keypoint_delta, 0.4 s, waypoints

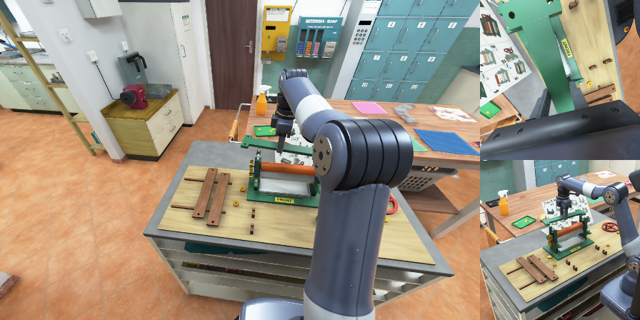R 147 399 534, -1 100 0, -26 -1 -96, 38. Base. Camera 662, 0 66 75, 100 0 0

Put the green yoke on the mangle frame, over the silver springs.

R549516507494499491511499507 B500500500
